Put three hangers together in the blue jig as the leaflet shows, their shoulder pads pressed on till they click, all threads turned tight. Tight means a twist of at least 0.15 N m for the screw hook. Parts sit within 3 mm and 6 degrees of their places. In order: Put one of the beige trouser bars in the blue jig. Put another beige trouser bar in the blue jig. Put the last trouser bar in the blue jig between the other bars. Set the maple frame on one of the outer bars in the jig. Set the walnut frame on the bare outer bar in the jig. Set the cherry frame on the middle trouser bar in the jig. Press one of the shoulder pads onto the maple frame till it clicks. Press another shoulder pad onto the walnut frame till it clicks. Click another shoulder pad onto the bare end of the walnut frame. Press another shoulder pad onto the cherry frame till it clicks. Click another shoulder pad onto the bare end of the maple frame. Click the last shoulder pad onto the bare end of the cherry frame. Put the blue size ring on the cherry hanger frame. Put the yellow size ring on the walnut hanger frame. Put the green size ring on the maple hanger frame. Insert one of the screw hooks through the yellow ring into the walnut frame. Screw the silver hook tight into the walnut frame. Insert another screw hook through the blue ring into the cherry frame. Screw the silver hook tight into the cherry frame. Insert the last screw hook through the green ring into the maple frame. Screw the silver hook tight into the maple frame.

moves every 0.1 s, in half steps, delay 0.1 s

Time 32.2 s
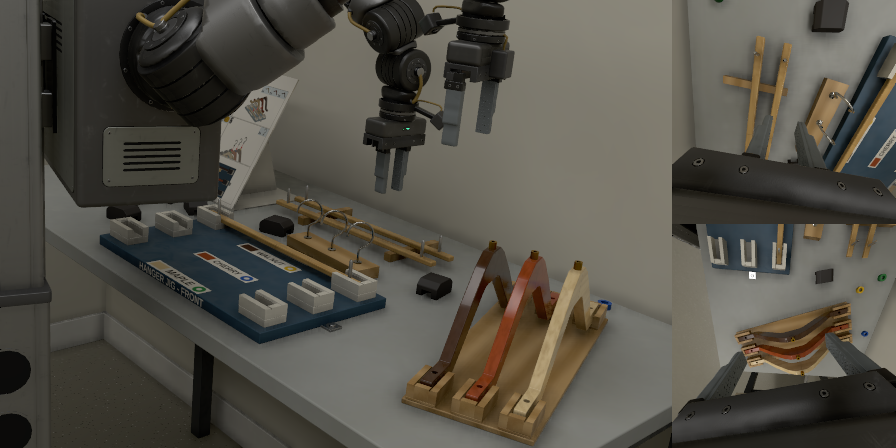C517 R550555545500600500551500586110e540472485 L535599629500600499428499431032e484500651

L560522528e531552471
L532512515
hold
L502502500
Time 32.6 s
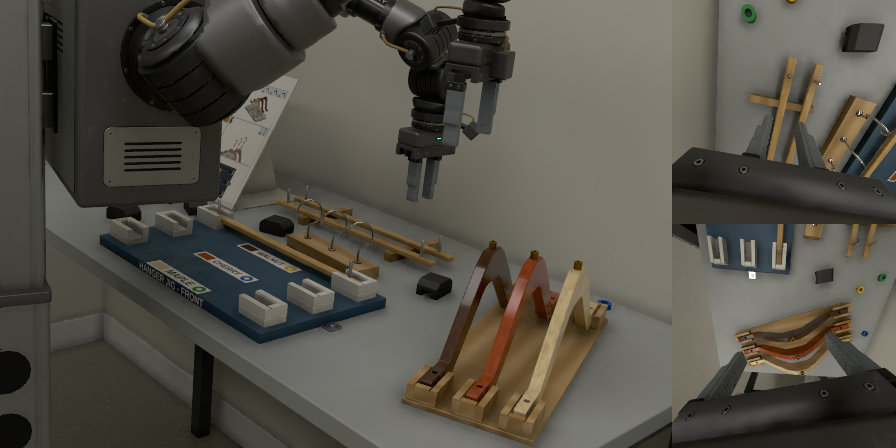C517 R550556545500600500551500586110e540472485 L548603635500600499428499431032e490509645

hold
hold
L500500500
L491506507
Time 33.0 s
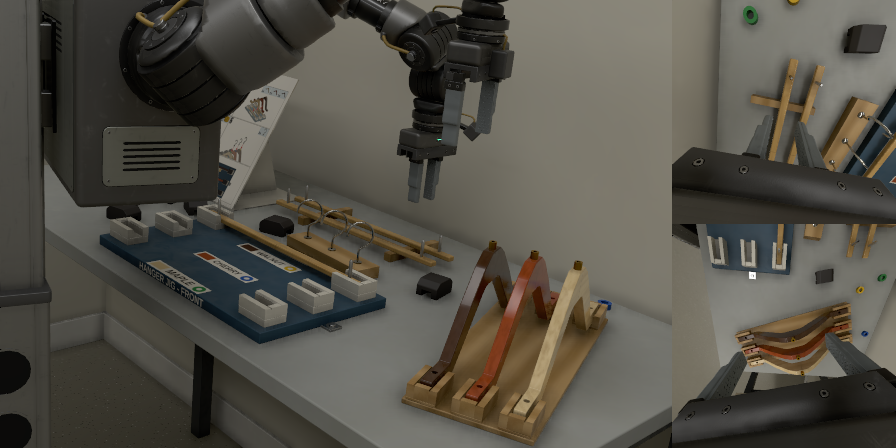C517 R550555545500600500551500586110e540472485 L548604635500600500428500431032e490510645

L476516521500498500500
L459530542
L441544561e463526577
L429554576e453534590
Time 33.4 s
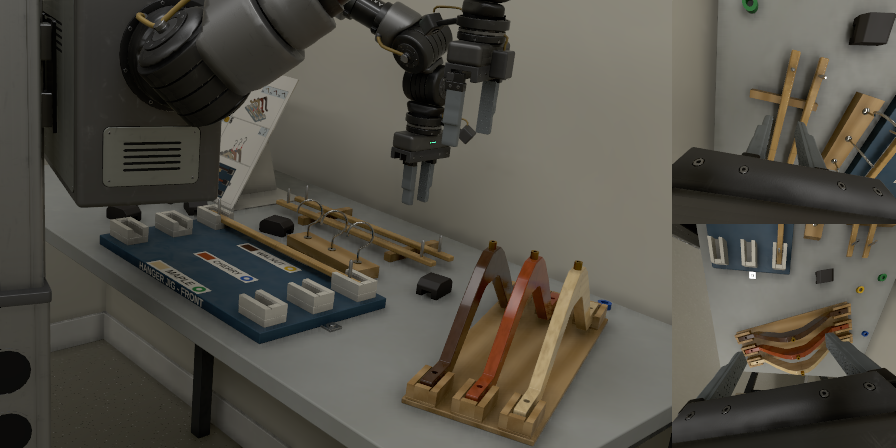C517 R550555545500600500551500586110e540472485 L545606638500600500428500431032e488510649

L424558579e447536589
L432554570
L445550554e461536556
L466546533e474542538
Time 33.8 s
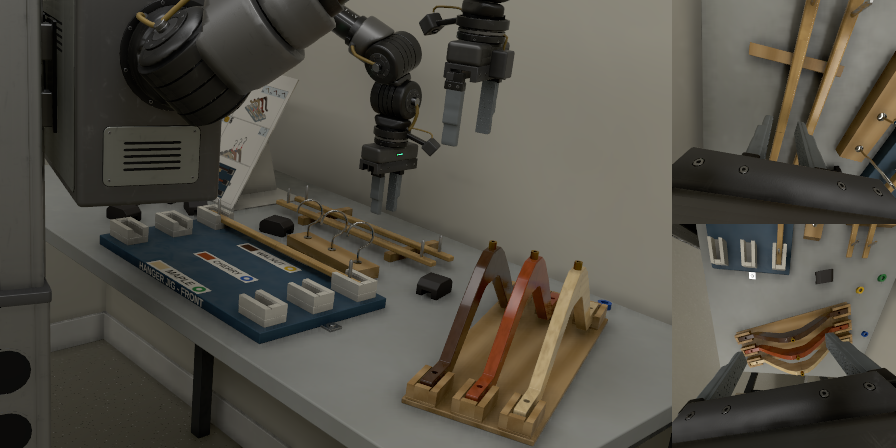C517 R550556546500600500551500586110e540472485 L531617653500600500428500430032e479517666

L483546516
L495538505
L500522500502498500500
hold
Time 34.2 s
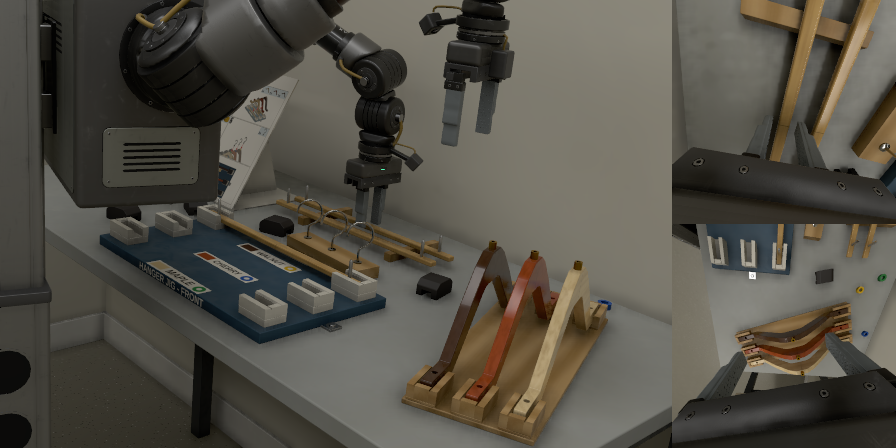C517 R550555545500600500551500586110e540473485 L527625657500600500428500431032e476524671

hold
hold
L500498500500500500468
hold
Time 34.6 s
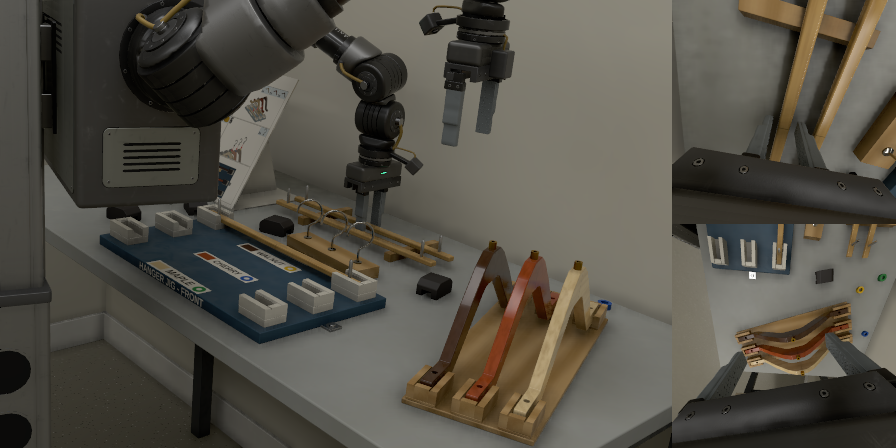C517 R550555545500600500551500586110e540472485 L527626657500600500429500430032e476524670

hold
L500500500
L500496500
L500480500
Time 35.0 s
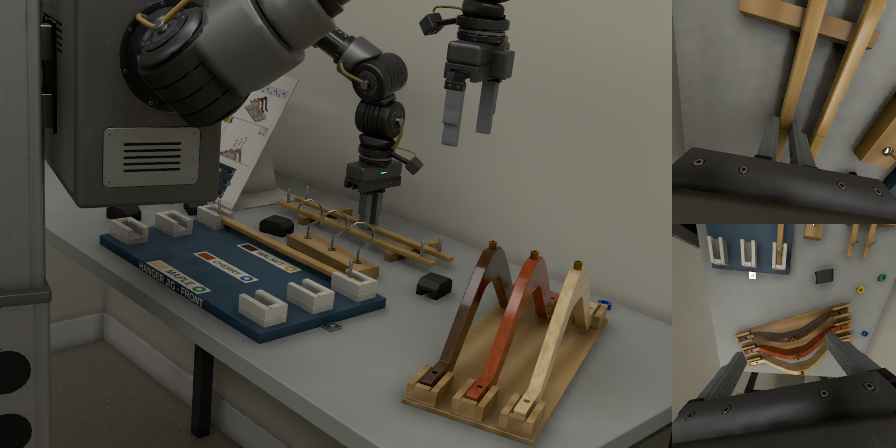C517 R550555545500600500551500586110e540472485 L527626657500600500429500430015e476524670

L500456500
L501424496
L498402488
L499396469
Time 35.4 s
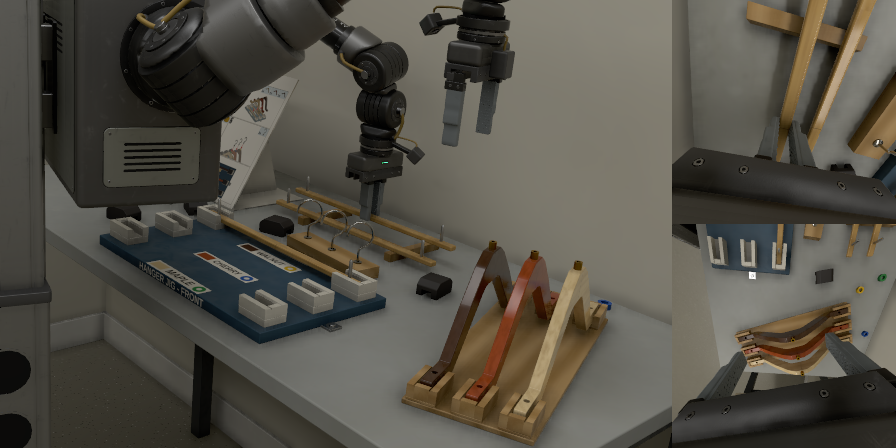C517 R550556545500600500551500586110e540473485 L527619657500600500429500430015e475519671

L496406451500502502500
L496432426
L493458408
L483478390
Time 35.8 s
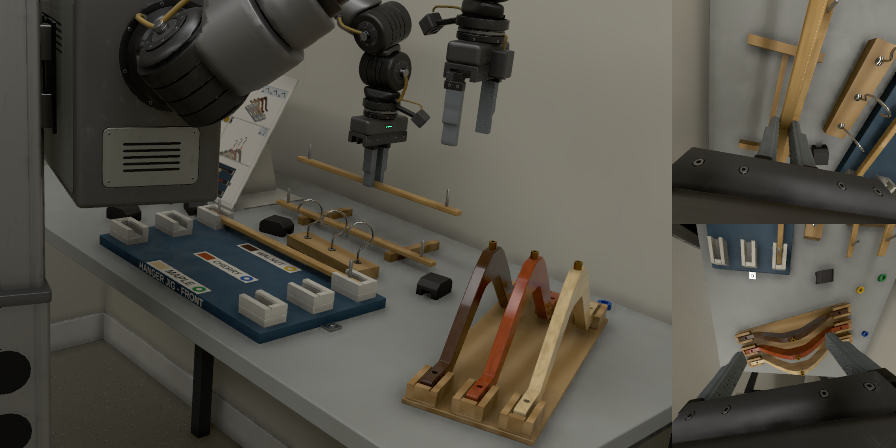C517 R550555545500600500551500586110e540472485 L526601649500600500428500430015e474508669

L470484386
L447484388
L429482399e504478486
L411482411
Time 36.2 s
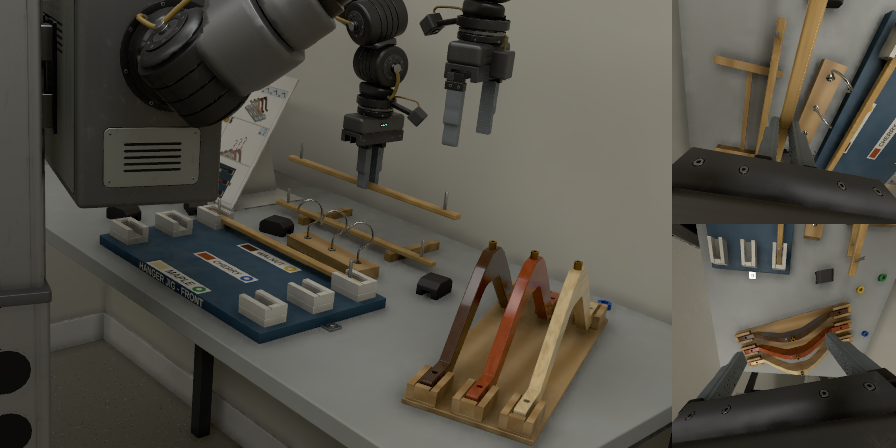C517 R550556545500600500551500586110e540472485 L521598628500600501428500430015e478505663

L404488418
L402500419
L406510418
L410522417e534504453
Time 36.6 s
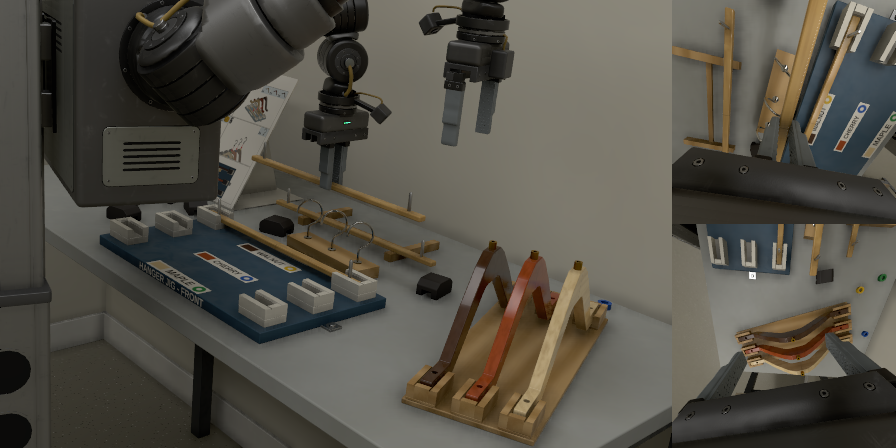C517 R550555545500600500551500586110e540472485 L504595611500600501428501430015e479502660

L418528418498502500500e542514440
L436532435e539520446
L457530455
L477520480500500502500
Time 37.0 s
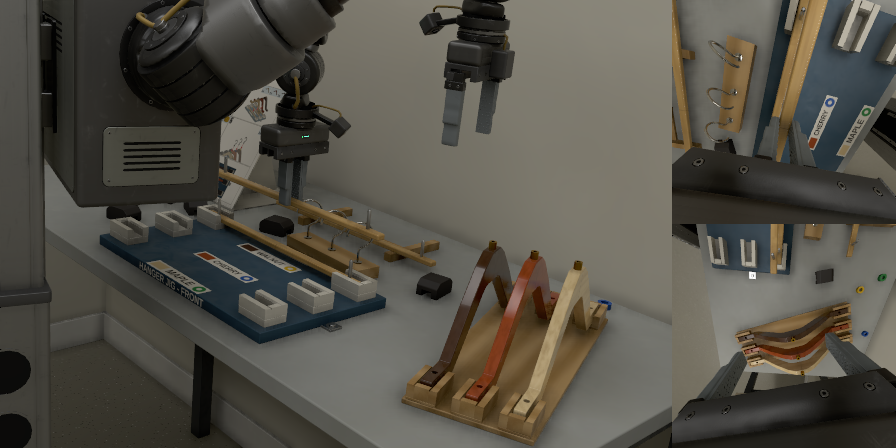C517 R550555545500600500551500586110e540472485 L489600596501600500428501431015e486504651

hold
hold
L500500500
hold
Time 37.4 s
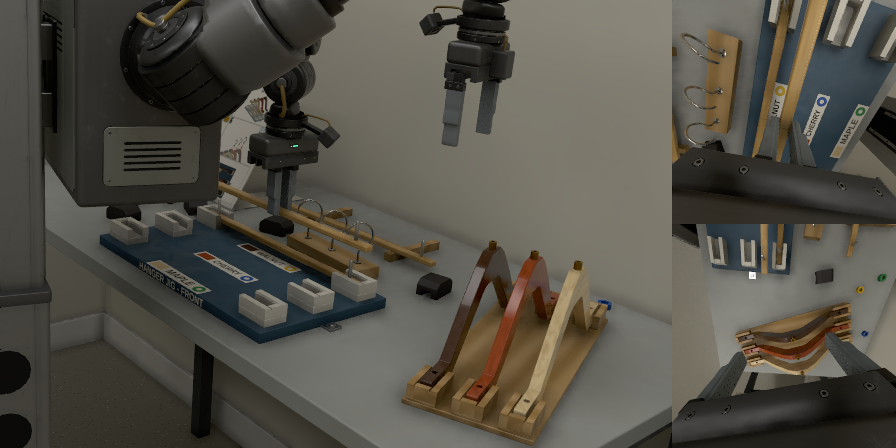C517 R550555545500600500551500586110e540472485 L486603594500600500428500431015e488506648

B496500500
B483500500
B467500500
B454500501
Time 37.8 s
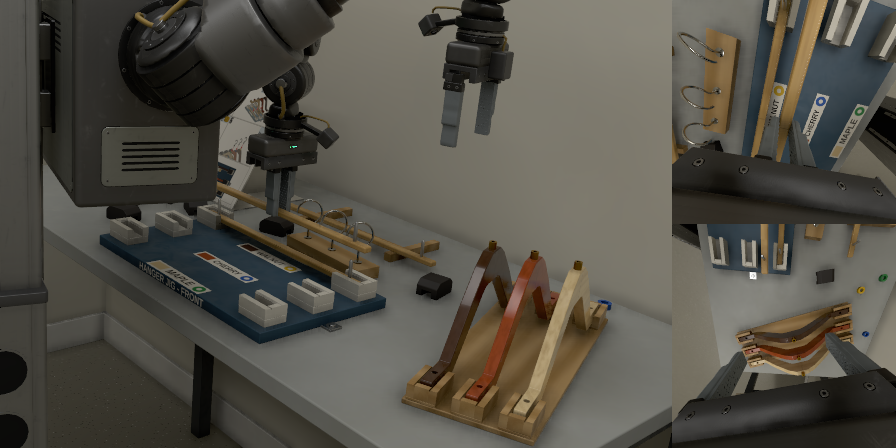C517 R549556545499600500551500586110e538472483 L485603593499600500428499431015e486507647

B449500501
B452500501
B464500500
B481500500
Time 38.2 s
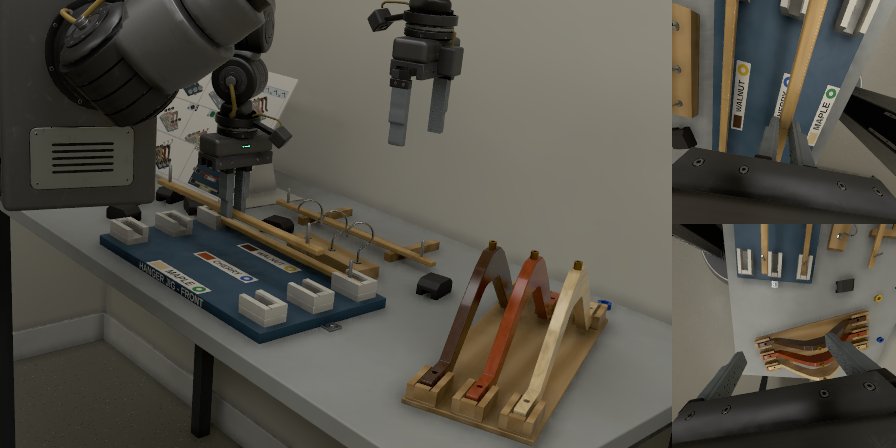C517 R529555535500600500550500586110e521472475 L465602583500600500428500431015e468506638

hold
hold
hold
hold
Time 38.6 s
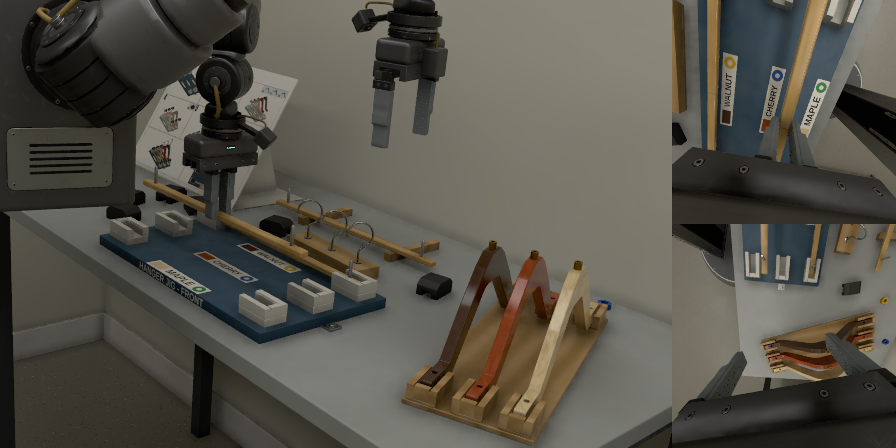C517 R527556534500600500550500586110e517472473 L463603582499600500428500431015e464507636

hold
hold
hold
L489516494
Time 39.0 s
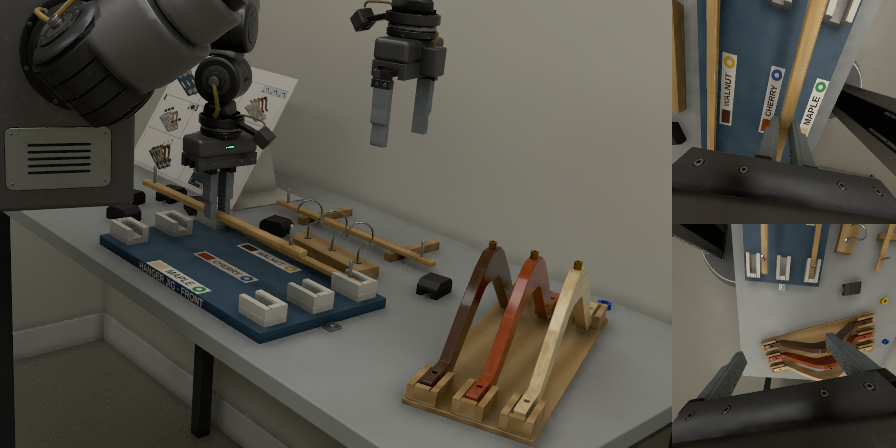C517 R526555533500600500550500586110e517472473 L462603581500600500428500431015e464506636

L472530483500502500500
L455546475500504500500
L456550473
L467550480500504500500
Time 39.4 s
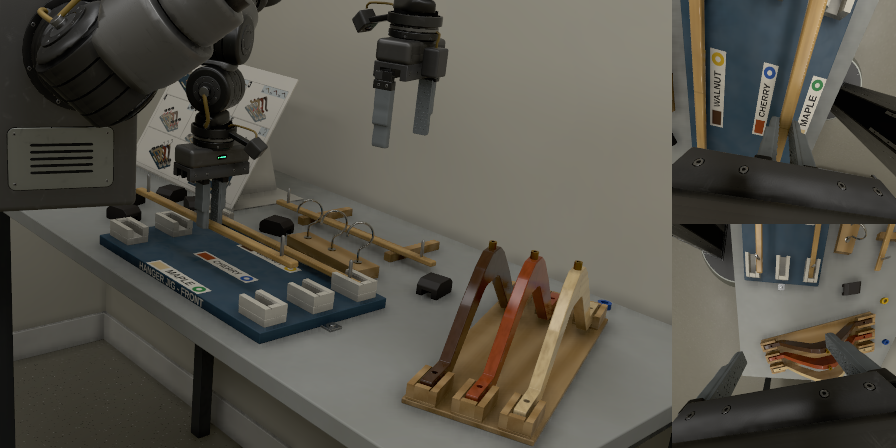C517 R527555534500600500550500586110e517472473 L458608579500600500427500431015e467511632

L482544489
L492528497
hold
hold
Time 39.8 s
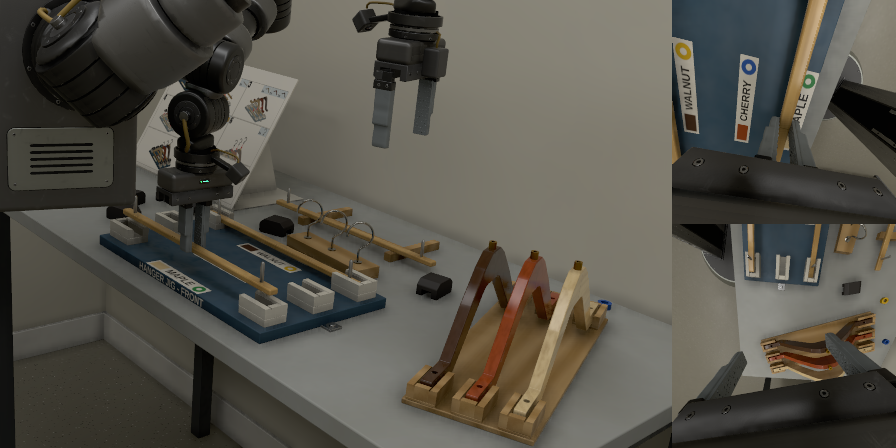C517 R527556533500600500550500586110e517472473 L453616576499600500426500433015e471520628

hold
hold
L498506500
L496514499500498500500
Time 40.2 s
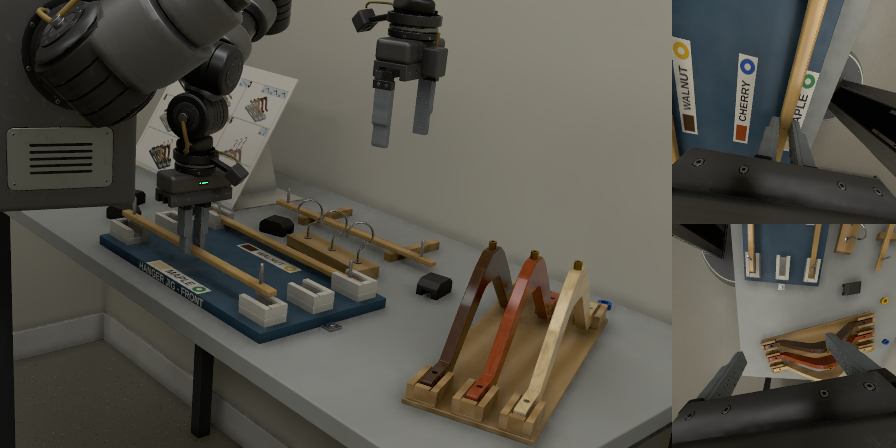C517 R527555533500600500550500586110e517472473 L453616576500600500426500433015e471520627

L494516499
L496512499
L500510500
L500512500
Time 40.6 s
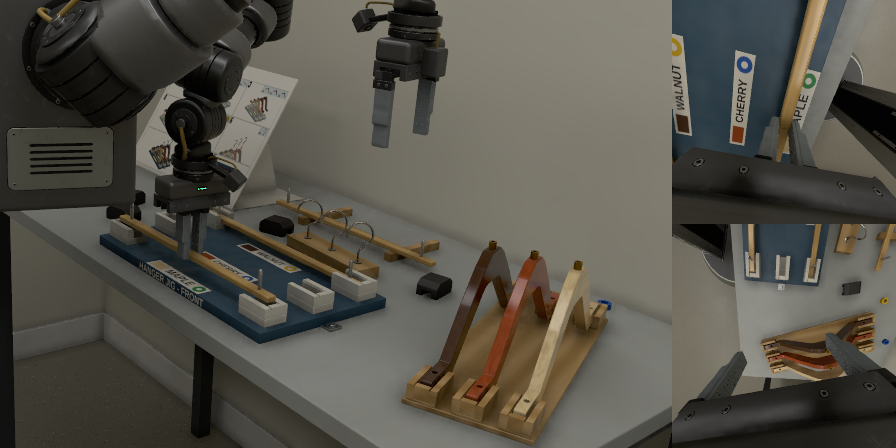C517 R527555533500600500550500586110e517472473 L453619576500600500427500432015e471523627

L500516500
L500518500
L500516500
L500512500
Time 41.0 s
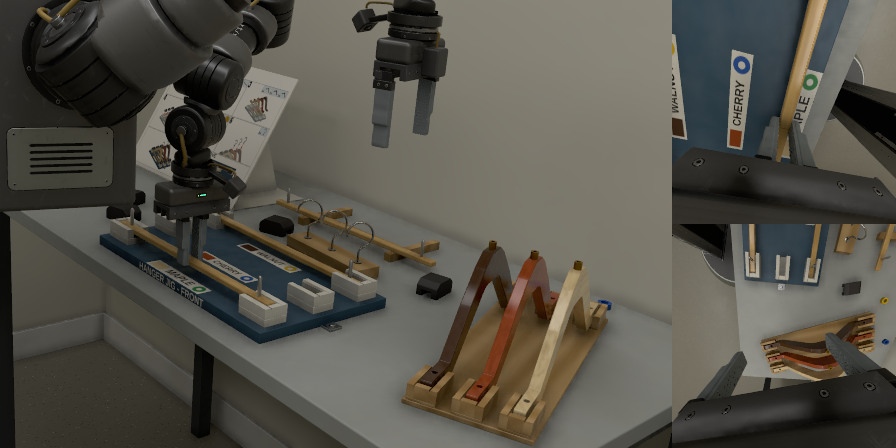C517 R527555533500600500550500586110e517472473 L453622576500600500427500432015e471526627

L500508500
hold
hold
hold
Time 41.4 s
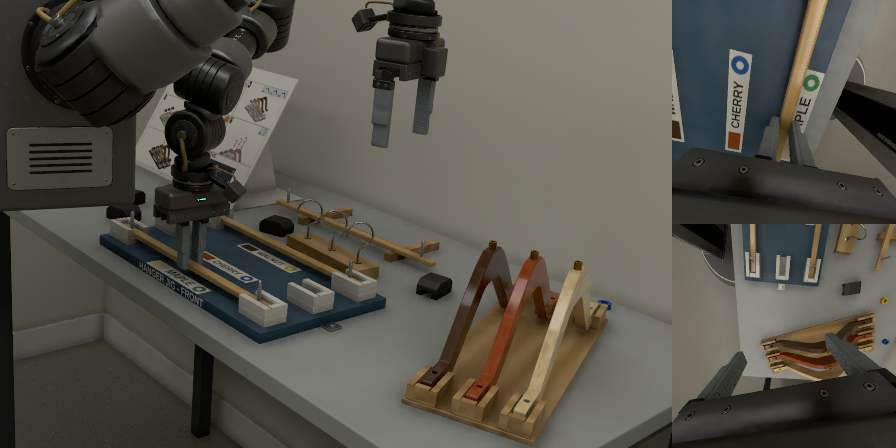C517 R527555533500600500550500586110e517472473 L453623576500600500427500432015e472527627

L500504500500500500517
hold
hold
hold
hold
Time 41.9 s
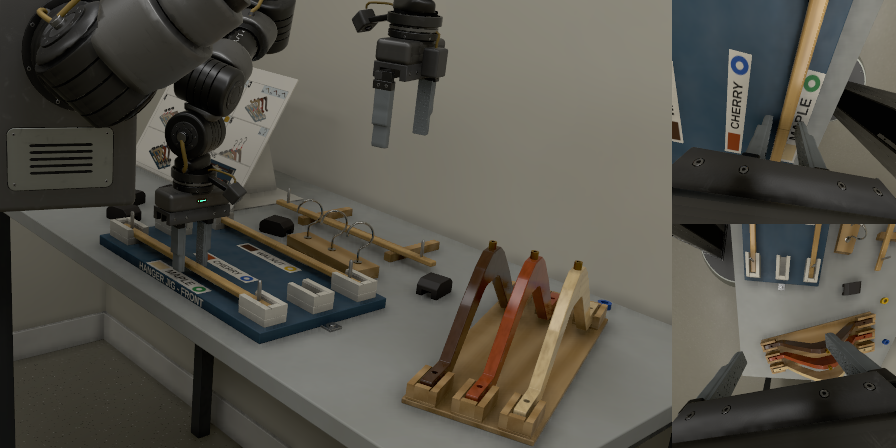C517 R527555533500600500550500586110e517472473 L453623576500600500427500432032e472528627

L498500500
L498490500
L498472500
L502458502500494500500
L503460505500484500500
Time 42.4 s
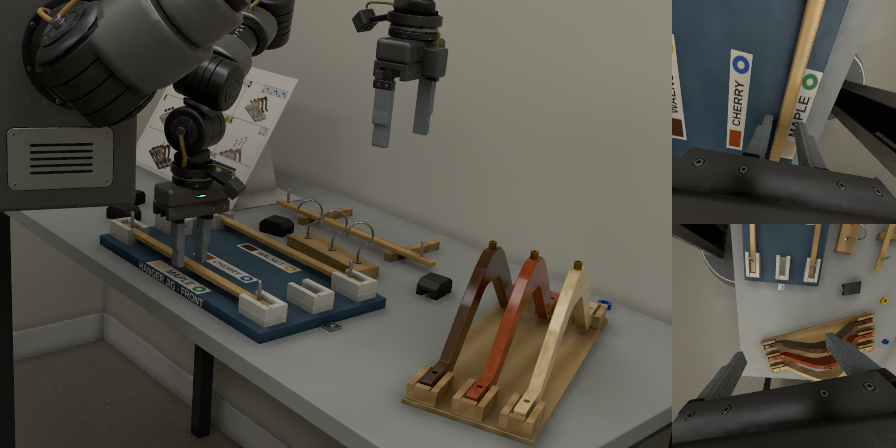C517 R527555533500600500550500586110e517472473 L453619576500600500427500432032e471523627

L505468509500472500500e492460515
L506474515500464500500e489464518
L510476524500458500500e483466528
L513480531500458500500
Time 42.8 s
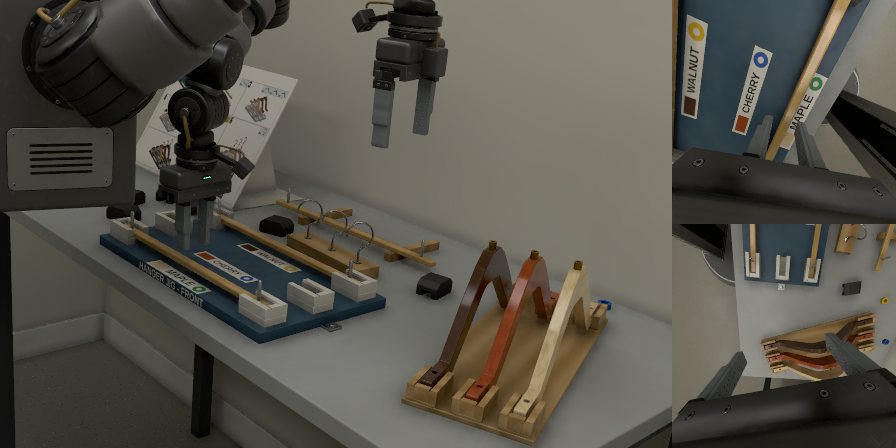C517 R527555533500600500550500586110e517472473 L454614579500600500443500418032e469517630

L517482535500456500500
L518486539500456500500
L520490542500456500500
L521492546500456500500
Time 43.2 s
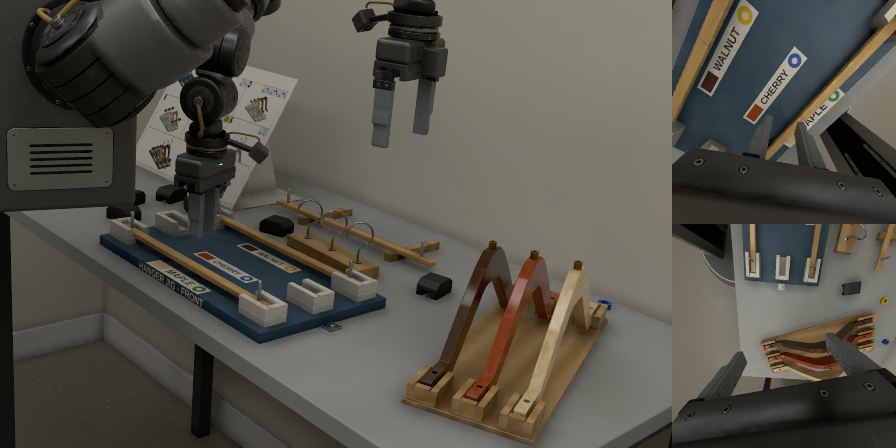C517 R527555533500600500550500586110e517472473 L457611586500600500469500405032e464513639

L521494548500458500500
L520496550500458500500
L522498550500458500500
L522498550500456500500
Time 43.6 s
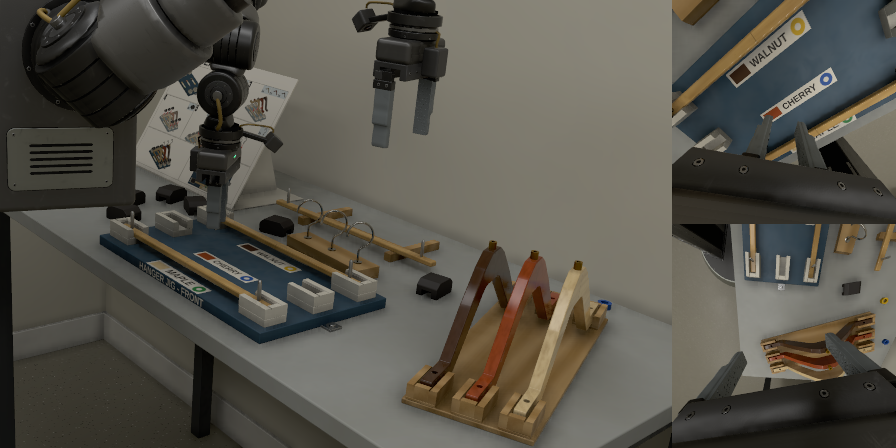C517 R527555533500600500550500586110e517472473 L461610595500600500497500400032e458513649

L523496548500456500500
L522496550502456500500e470490534
L522496550502458498500
L520496550500458498500
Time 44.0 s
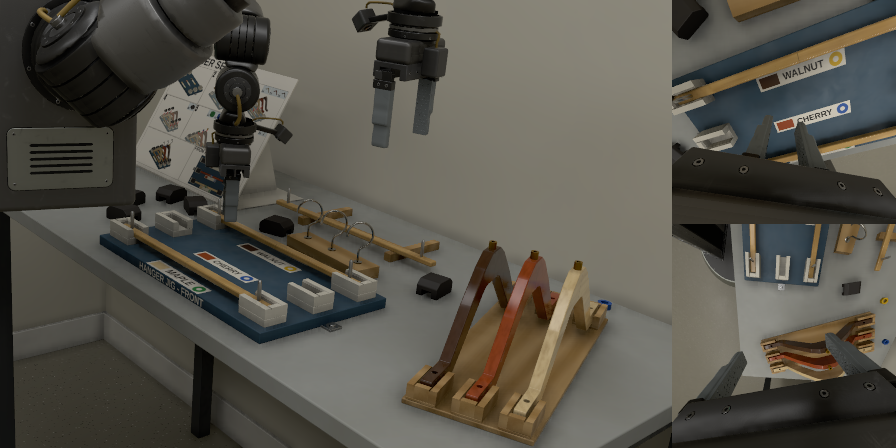C517 R527555534500600500550500586110e517472473 L465609604499600500522500403032e453512655

L520496550500456500500
L520496550500456500500
L520496552500456500500
L518496552500456500500
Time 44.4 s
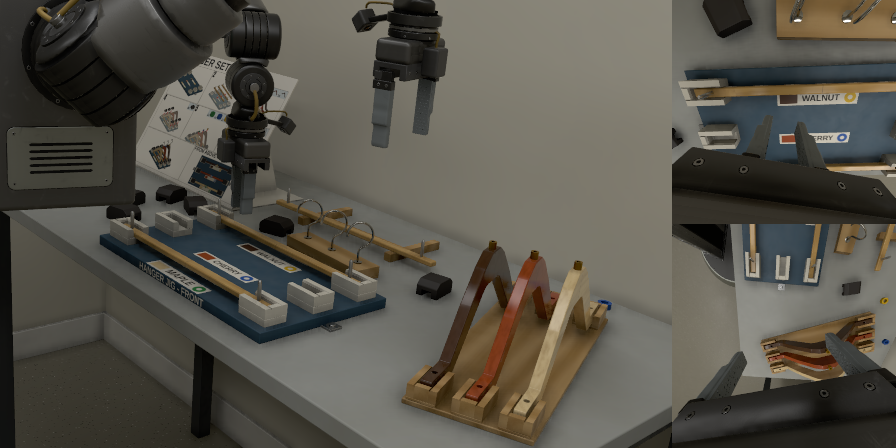C517 R527555534500600500550500586110e517472473 L469609613500600500549500413032e447512661

L514498541500466500500
hold
L503500507
L500500500502500500500
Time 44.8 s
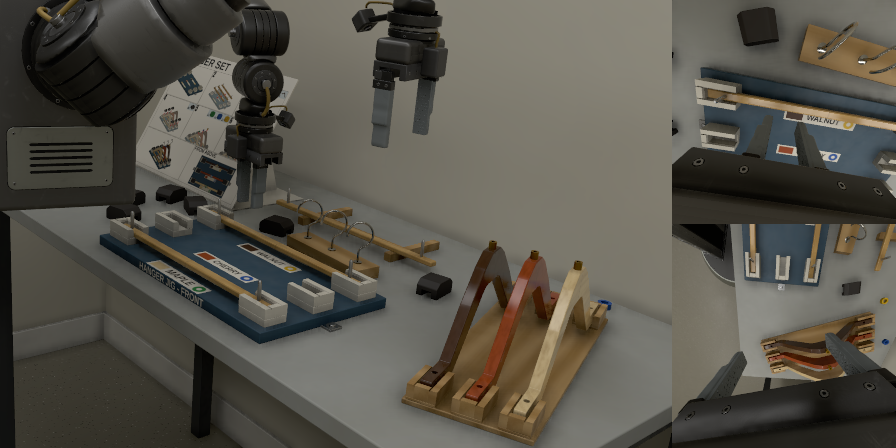C517 R527555534500600500550500586110e517472473 L471608620500600499565500424032e442512666

hold
hold
L505498517500484500500
L512496536500468500500
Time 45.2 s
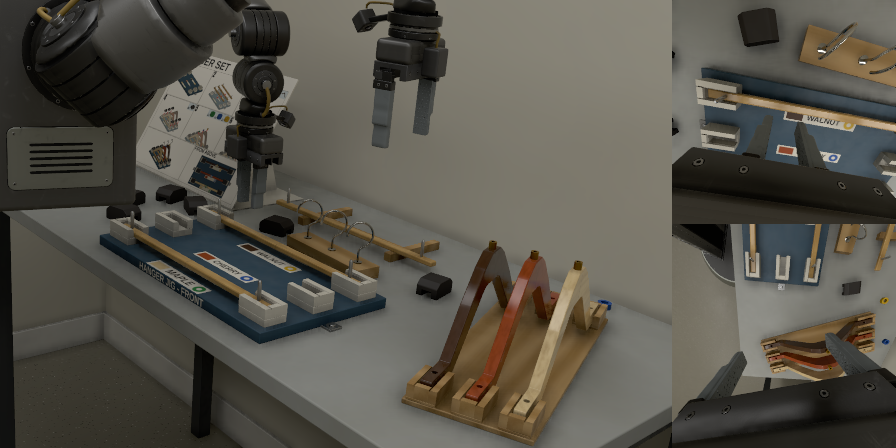C517 R527555533500600500550500586110e517472473 L471608620500600500565500424032e443512665

L516494551500456500500e472498522
L516496553500456500500e472492520
L516496553500456498500
L514494551500456498500
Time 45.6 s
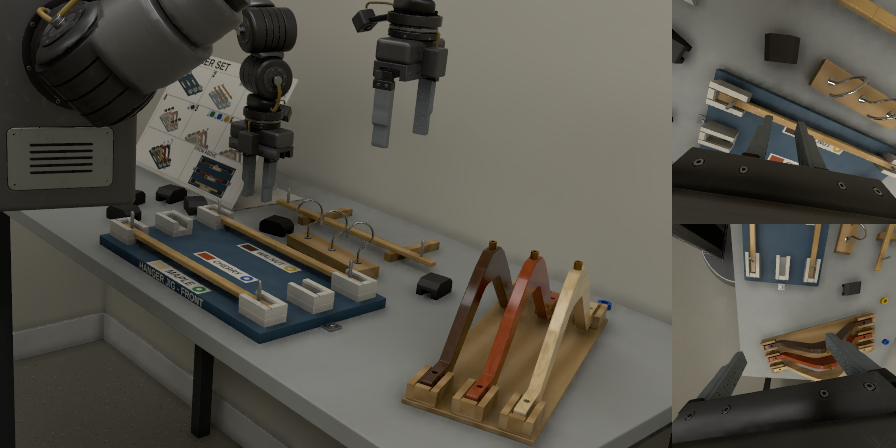C517 R527555534500600500550500586110e517472473 L475607630500600500585500447032e437511669

L516494551500456500500
L518494550500456500500
L520496550500458500500
L521496548500458500500
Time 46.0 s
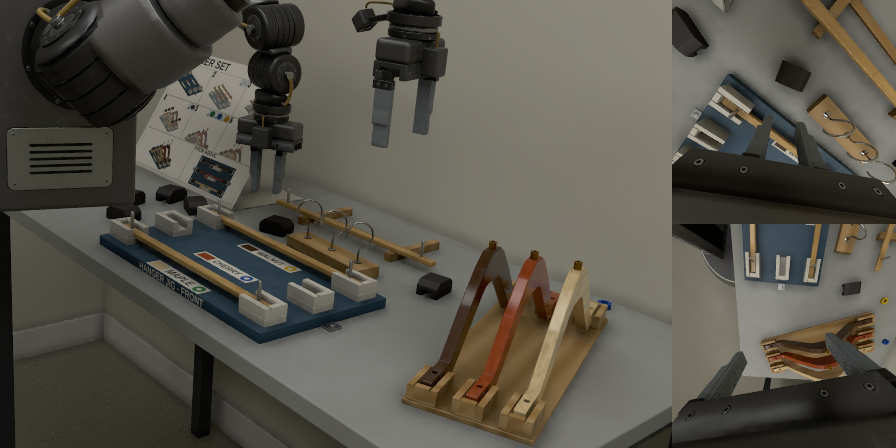C517 R527555533500600500550500586110e517472473 L478606639500600500596500470032e434512672

L523496548500456500500
L523496546502456500500
L525496547502456500500
L527496547500458500500
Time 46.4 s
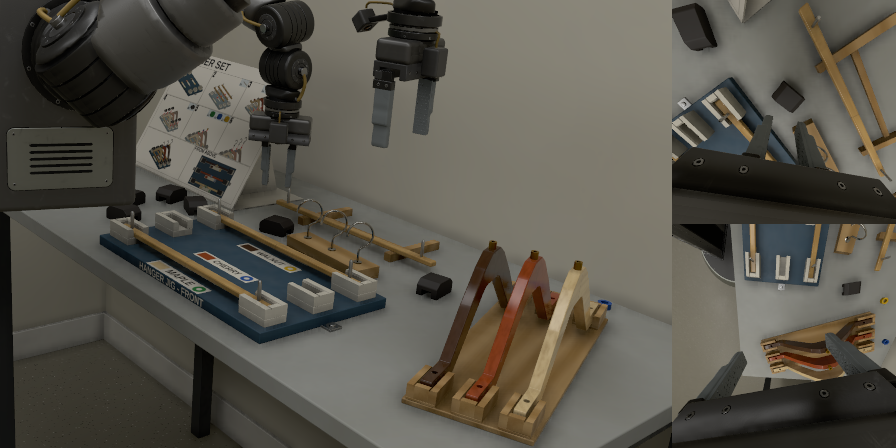C517 R527555533500600500550500586110e517472473 L482606649500600500600500502032e432513673

L527496547500458498500
L527496547500458498500
L527496545502456500500
L529496545500456500500e516500490
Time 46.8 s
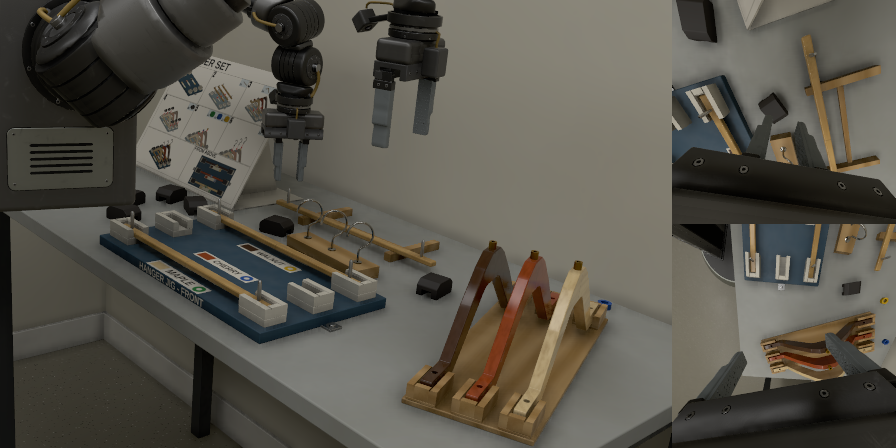C517 R527555534500600500550500586110e517472473 L488605658500600500595500530032e433515673

L531496544500456500500
L529496545500458500500
L528496543502458500500
L526496541502460500500
